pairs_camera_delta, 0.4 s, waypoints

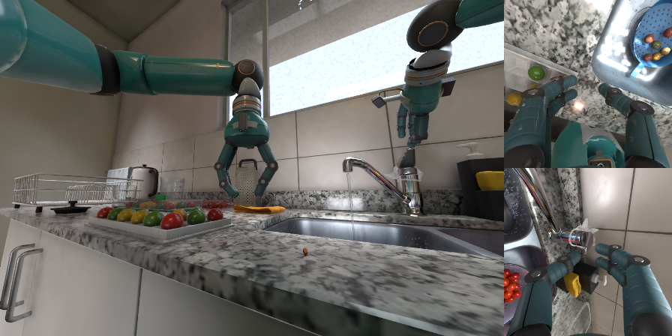R 401 -80 426, 40 67 62, 28 -74 61, 21, tips 0 -20 145, 12 19 147, -12 19 147. L -11 39 314, 0 98 -20, 99 -3 -15, 31, tips 0 24 146, 12 -24 147, -12 -23 147. Base. Head 29 -9. Camera 228, 0 -99 15

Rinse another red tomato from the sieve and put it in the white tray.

R: position x=+0 y=+0 z=+0 grip=+1 thumb thumb_x=+0 thumb_y=+0 thumb_z=+0 index index_x=+0 index_y=+0 index_z=+0 middle middle_x=+0 middle_y=+0 middle_z=+0 | L: position x=+87 y=+29 z=-18 rotation rx=-2.8 ry=+8.3 rz=-1.9 grip=-1 thumb thumb_x=+0 thumb_y=-1 thumb_z=+0 index index_x=+0 index_y=+0 index_z=+0 middle middle_x=+0 middle_y=+0 middle_z=+0
